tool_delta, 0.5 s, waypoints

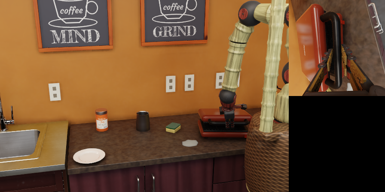R 477 658 1630, 24 77 59, -4 61 -79, 24. Camera 1664, 0 29 96, 100 2 0

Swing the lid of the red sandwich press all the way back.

R511387438491500498499
